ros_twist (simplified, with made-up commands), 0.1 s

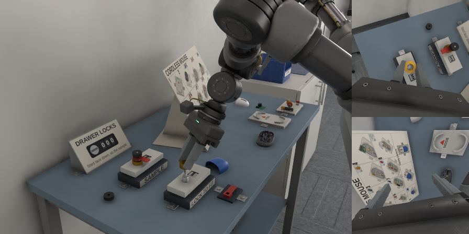R 458 -261 243, 38 0 -92, -92 -7 -38, 110. L 521 226 104, 37 31 -88, 65 -76 0, 27. Camera 300 918 538, 31 -86 -40, -94 -33 0

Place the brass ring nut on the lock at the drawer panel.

right_twist: {linear: {x: 0.000, y: 0.000, z: 0.000}, angular: {x: 0.00, y: 0.00, z: 0.00}}
right_gripper: {position: 0.110}
left_twist: {linear: {x: 0.000, y: 0.001, z: -0.022}, angular: {x: 0.00, y: 0.00, z: 0.00}}
left_gripper: {position: 0.000}
